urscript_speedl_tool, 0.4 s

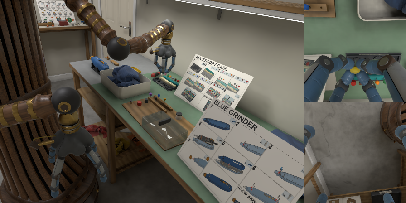R -232 607 541, 0 100 0, 34 0 94, 195, tips 0 -110 179, 109 0 179, 0 109 179, -109 0 179. L 116 516 1325, 3 100 2, -98 3 20, 13, tips 0 16 178, 17 1 177, 0 -16 178, -16 0 177. Base. Camera 663, 4 50 87, 100 -7 0

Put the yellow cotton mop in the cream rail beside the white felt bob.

speedl(in_tool([0.000, 0.001, 0.000, 0.00, 0.00, 0.00]), a=5) # right
rq_move(0) # right
set_thumb([0.000, 0.000, 0.000]) # right
set_index([0.000, 0.000, 0.000]) # right
set_middle([0.000, 0.000, 0.000]) # right
set_ring([0.000, 0.000, 0.000]) # right
speedl(in_tool([-0.219, 0.023, 0.053, 0.03, -0.02, 0.00]), a=5) # left
rq_move(255) # left
set_thumb([0.000, 0.000, 0.000]) # left
set_index([0.000, 0.000, 0.000]) # left
set_middle([0.000, 0.000, 0.000]) # left
set_ring([0.000, 0.000, 0.000]) # left
set_base([0.000, 0.000, 0.000])
